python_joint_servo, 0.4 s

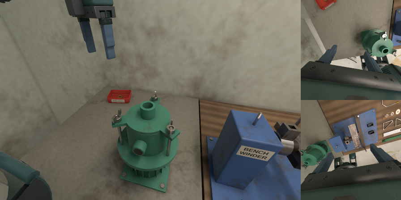R joints 152 29 -123 76 -41 107 -142, 423 -201 381, 0 0 -100, 0 -100 0, 110. L joints 138 51 -101 92 -58 115 -155, 395 281 333, 1 0 -100, -34 -94 0, 80. Torso joints 293. Base. Head 21 34. Camera 112 32 419, 77 30 -57, 36 -93 0
right.servo_j([2.647, 0.509, -2.145, 1.322, -0.720, 1.864, -2.476])
right.gripper.move(0.110)
left.servo_j([2.412, 0.892, -1.761, 1.599, -1.016, 2.008, -2.705])
left.gripper.move(0.080)
torso.move(0.293)
base.move(0.000, 0.000, 0.000)
head.move(0.369, 0.601)

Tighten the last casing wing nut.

finish()
